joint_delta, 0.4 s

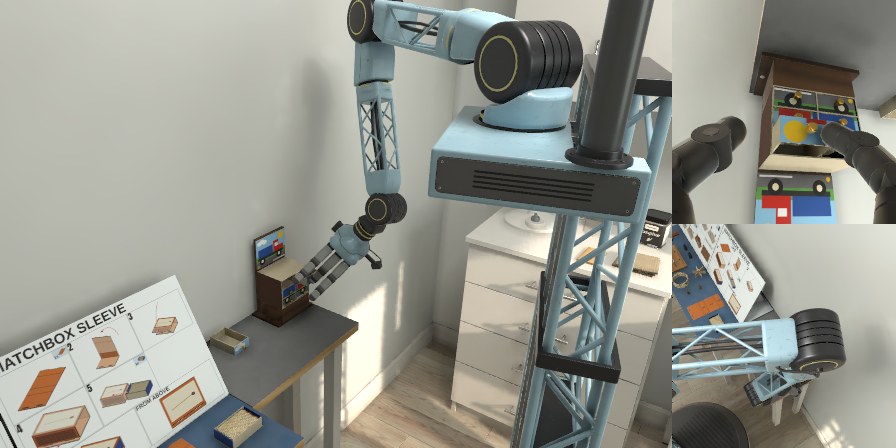R joints 43 80 4 122 -24 -56 -109, 525 -228 919, 63 -2 -78, 7 100 2, 63, tips 0 -44 176, 30 124 157, 0 42 178, -30 123 159. Torso joints 893. Camera 35 1046 1653, 31 -86 -40, -94 -34 1

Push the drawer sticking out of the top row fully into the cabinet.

R501497501471467519515501t500500500i500500500m500500500r500502498
